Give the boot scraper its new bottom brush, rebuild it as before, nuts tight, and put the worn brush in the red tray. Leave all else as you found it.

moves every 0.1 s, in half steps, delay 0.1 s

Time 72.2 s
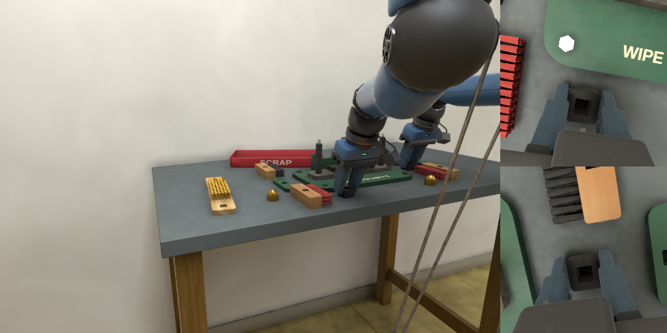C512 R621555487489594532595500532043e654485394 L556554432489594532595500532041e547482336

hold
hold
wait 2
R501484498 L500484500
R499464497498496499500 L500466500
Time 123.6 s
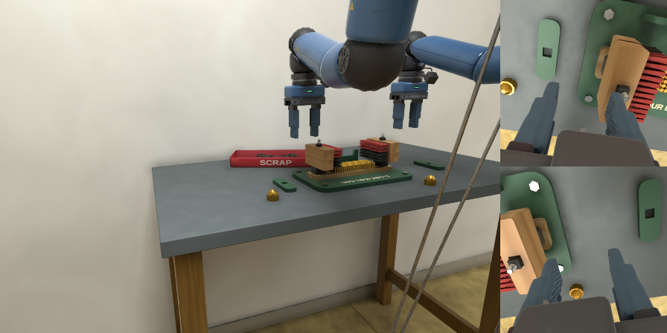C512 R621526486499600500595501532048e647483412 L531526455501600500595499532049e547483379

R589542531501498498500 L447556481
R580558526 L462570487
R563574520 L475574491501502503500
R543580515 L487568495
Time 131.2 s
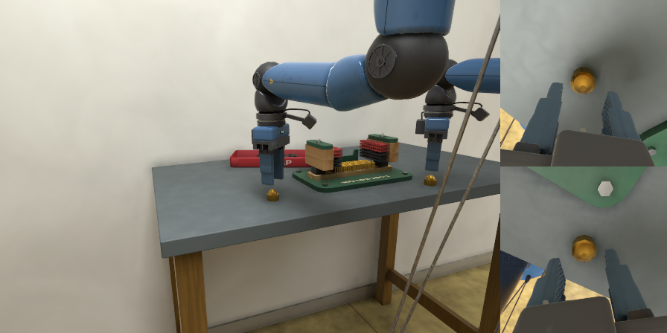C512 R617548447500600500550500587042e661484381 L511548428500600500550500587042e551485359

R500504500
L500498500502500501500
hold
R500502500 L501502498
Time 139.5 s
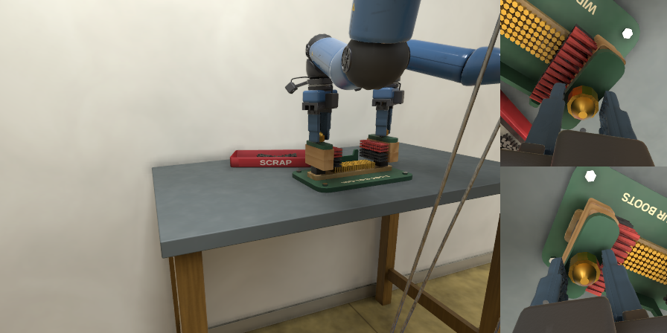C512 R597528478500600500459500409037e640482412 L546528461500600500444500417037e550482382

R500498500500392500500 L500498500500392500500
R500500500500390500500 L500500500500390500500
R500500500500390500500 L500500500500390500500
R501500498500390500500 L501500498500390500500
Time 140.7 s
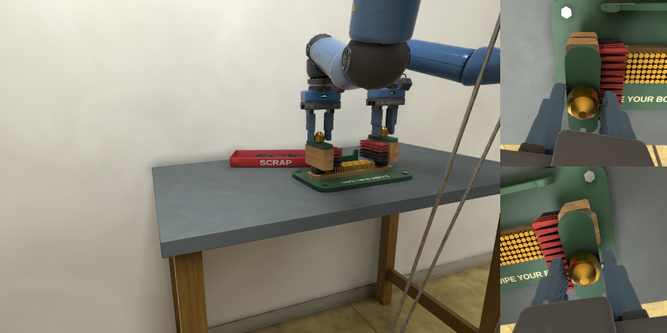C512 R597528478499600500587500549037e641482412 L546528461500600500594500533037e550482382

R500500500501390498500 L500500500501392498500
R500500500501390498500 L500500500501390498500
R500500500500392500500 L501500498500390500500
R501498498500390500500 L501498498500390500500
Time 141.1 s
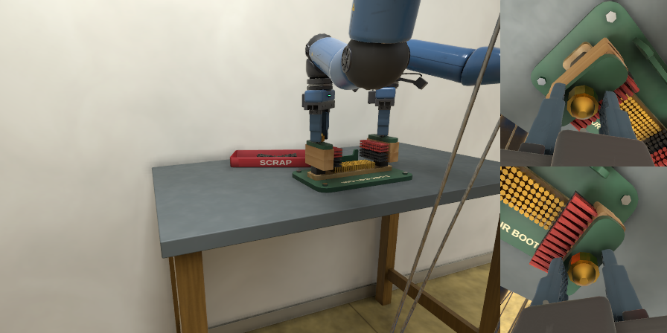C512 R597528478500600500522500597037e640482412 L546528461500600500539500592037e550482382

R501498498500390500500 L500500500500390500500
R500500500500392500500 L500500500500390500500
R500500500500390500500 L500498500500390500500
R500500500500390500500 L500498500500392500500
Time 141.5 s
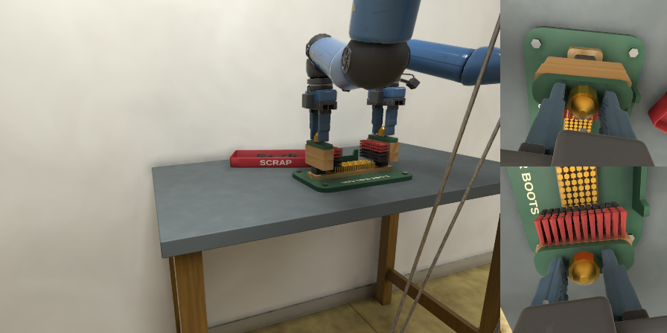C512 R597528478500600500442500582037e641482412 L546528461500600500457500590037e550482382

R500500500500390500500 L500500500500392500500
R500498500500390500500 L500500500500390500500
R500498500500398500479 L500500500500396500479
R500500500500430500500 L500500500500430500500
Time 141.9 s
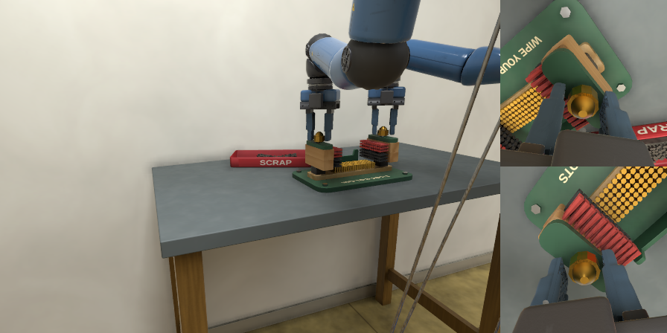C512 R597528478500600500401500514037e640482412 L546528461500600500405500531037e550482382

R500500500500466500500 L500500500500466500500
R500498500502488501500 L500498500500488500500
hold
hold
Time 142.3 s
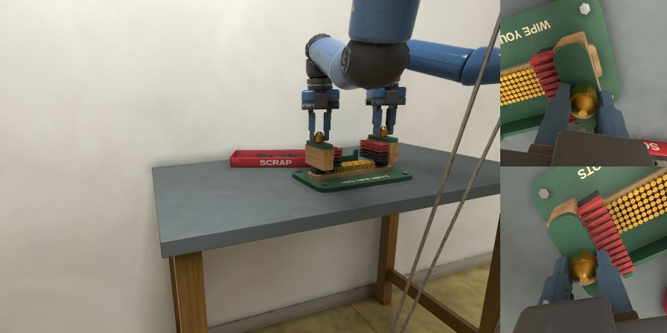C512 R597528478500600500400500498027e640482412 L546528461500600500401500516027e550482382

hold
hold
R500498500500546500500 L501500498500546500500
R500500500500594500500 L501500498500592500500
R500500500500608500500 L501500498500608500500
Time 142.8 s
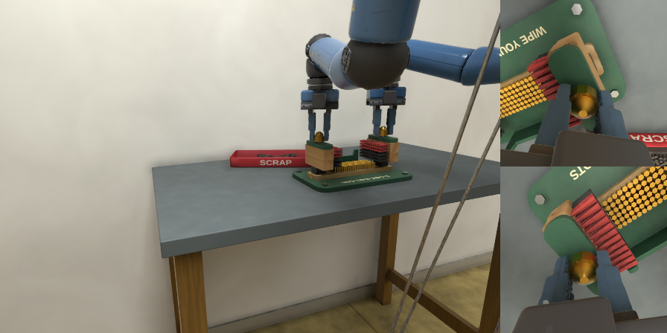C512 R597528478500600500406500533027e640482412 L546528461500600500412500548027e550482382

R500500500500608500500 L500500500500610500500
R500500500500610500500 L500500500500610500500
R500498500500610500500 L498500499500610500500
R500498500500610500500 L498500499500610500500
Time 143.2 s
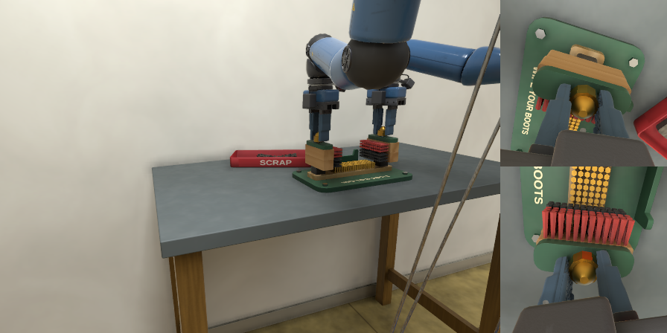C512 R597528478500600500461500592027e641482412 L546528461500600500477500597027e550482382

R500498500500610500500 L498500499500610500500
R500500500500610500500 L498500499500610500500
R500500500500610500500 L498500499500610500500
R500500500500610500500 L500500500500608500500
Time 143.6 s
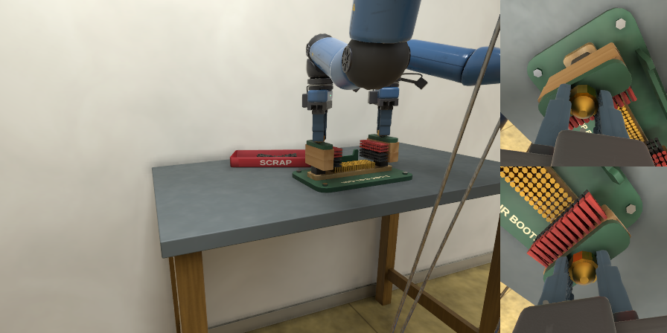C512 R597528478500600500532500595027e641482412 L546528461500600500548500588027e550482382

R500500500500610500500 L500500500500608500500
R500500500500610500500 L500500500500610500500
R500498500500610500500 L500500500500610500500
R499498502500610500500 L500500500500610500500
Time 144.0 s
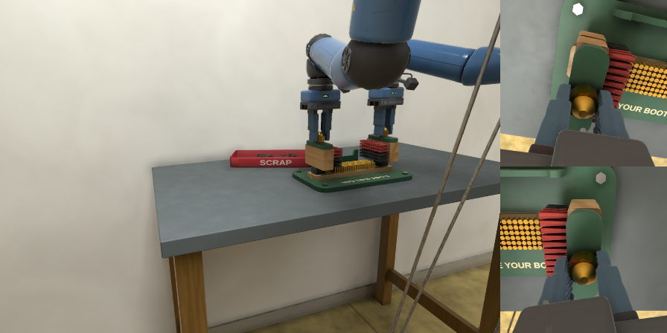C512 R597528477500600500595500530027e641482412 L546528461500600500599500513027e550482382

R499498502500610500500 L500500500500610500500
R499500502500610500500 L500500500500610500500
R500500500500610500500 L500500500500610500500
R500500500500608500500 L500500500500610500500
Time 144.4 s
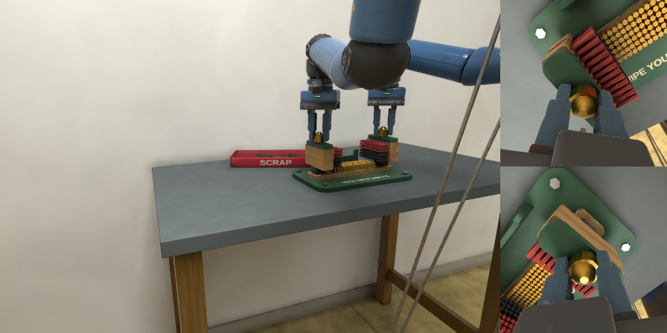C512 R597528477500600500586500449027e641482412 L546528461500600500576500435027e550482382

R500500500500610500500 L500500500500610500500
R500500500500610500500 L500500500500610500500
R500500500500610500500 L500500500500610500500
R502500501500610500500 L500500500500610500500
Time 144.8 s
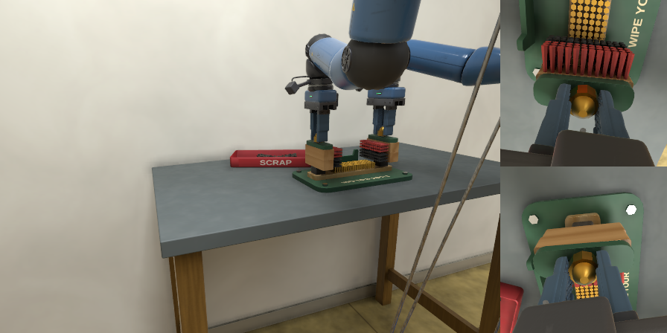C512 R596528478500600500520500402027e640482412 L546528461500600500503500400027e550482382

R502498501500610500500 L500500500500610500500
R502498501500610500500 L500500500500610500500
R500498500500602500500 L500500500500602500500
R500498500500570500500 L501498498500570500500
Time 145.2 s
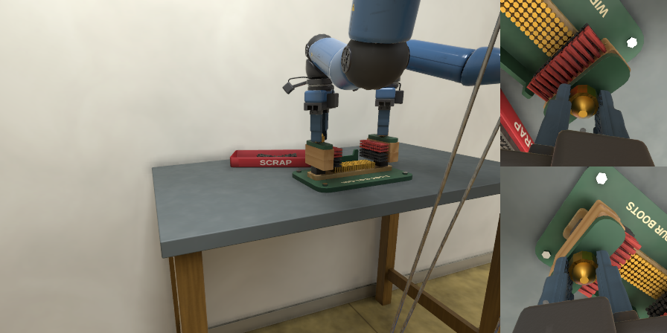C512 R597528478500600500442500418027e640482412 L546528461500600500429500429027e550482382

R500498500500534500510 L501498498500534500510
R500498500500512500500 L501498498500512500500
hold
hold
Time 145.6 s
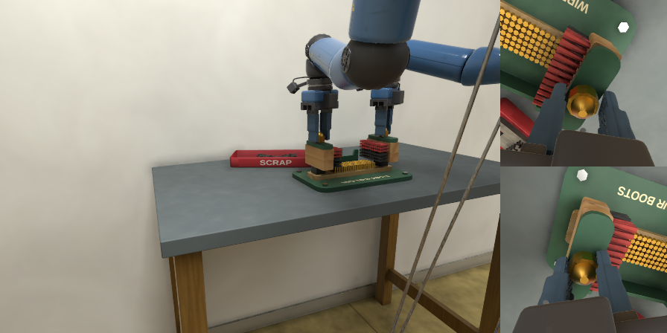C512 R597528478500600500430500428027e640482412 L546528461500600500419500441037e550482382

L500500500
hold
hold
R501500498
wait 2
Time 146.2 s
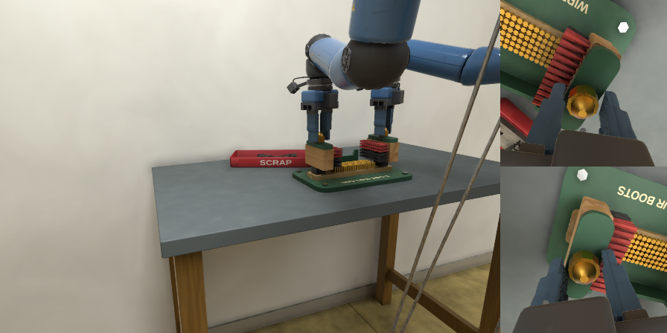C512 R597528478500600500431500428037e640482412 L546528461500600500419500441037e550482382

R500500500
R500500500500494500500 L500500500500494500500
R500500500500454500500 L500500500500454500500
R500500500500412500500 L500500500500412500500
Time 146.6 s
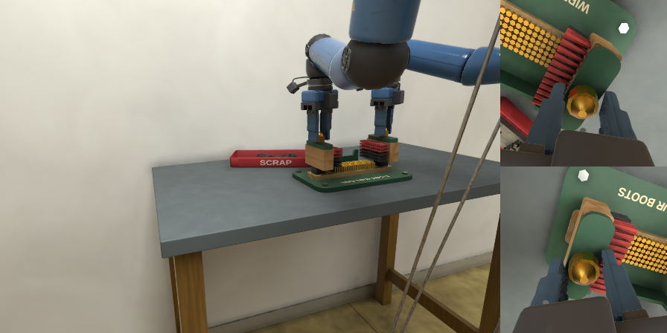C512 R597528478500600500442500419037e640482412 L546528461500600500429500430037e550482382

R500500500500394500500 L500500500500394500500
R500498500500392500500 L500500500500390500500
R500498500500390500500 L501498498500390500500
R500500500500390500500 L501498498500392500500
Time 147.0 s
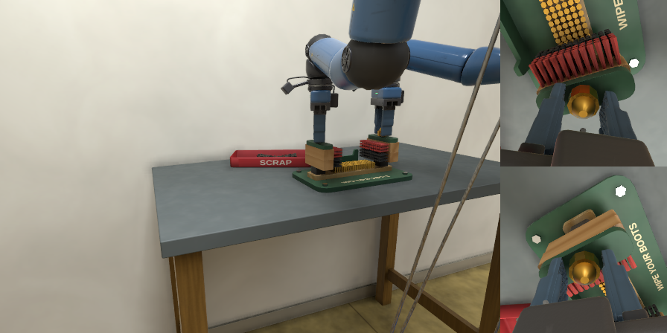C512 R597528478500600500509500400037e640482412 L546528461500600500493500400037e550482382

R500500500500390500500 L500500500500392500500
R501500498500390500500 L500500500500390500500
R501500498500392500500 L500500500500390500500
R500500500500392500500 L500500500498390499500
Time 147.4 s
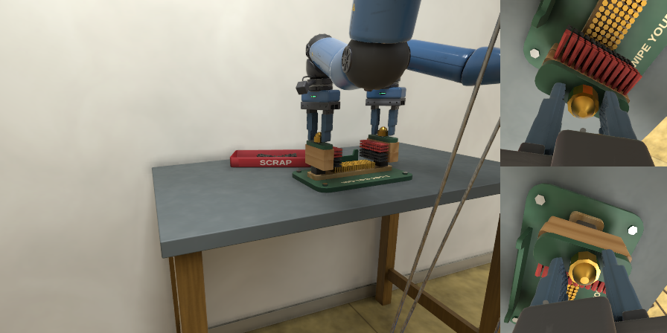C512 R597528478500600500586500449037e641482412 L546528461500600500576500435037e550482382

R500498500500390500500 L500498500500390500500
R500498500500390500500 L500498500500390500500
R500500500500390500500 L500500500500390500500
R500500500500390500500 L500500500500392500500
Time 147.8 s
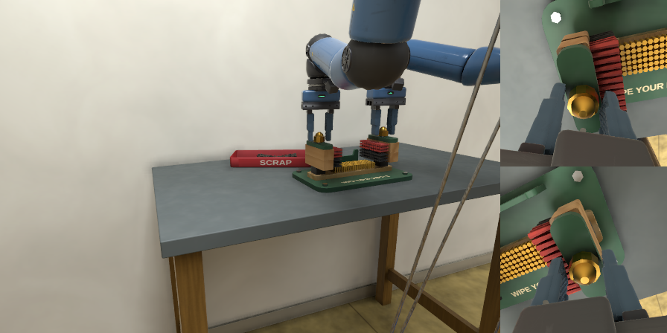C512 R597528478500600500595500530037e641482412 L546528461500600500599500513037e550482382

R500500500500390500500 L500500500500392500500
R500500500500390500500 L500500500500390500500
R500498500501392498500 L500498500500390500500
R501498498501392498500 L501498498500390500500
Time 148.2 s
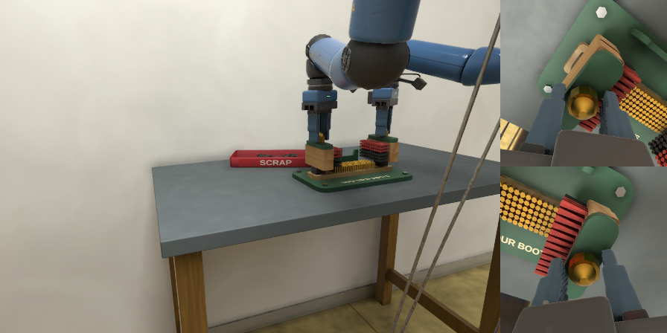C512 R597528478500600500542500591037e640482412 L546528461500600500557500582037e550482382

R501500498500390500500 L501500498502390501500
R500500500500390500500 L500500500502390501500
R500500500500390500500 L500500500500390500500
R500500500500390500500 L500500500500392500500
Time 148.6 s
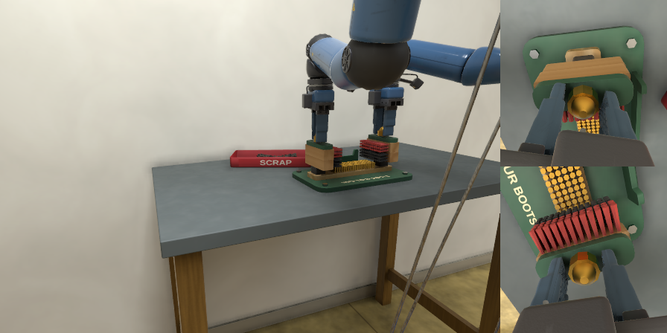C512 R597528478500600500461500592037e640482412 L546528461500600500477500597037e550482382

R500500500500390500500 L500500500500390500500
R500498500500390500500 L500498500500390500500
R500498500500392500500 L500498500500392500500
R500500500500398500479 L500500500500398500479
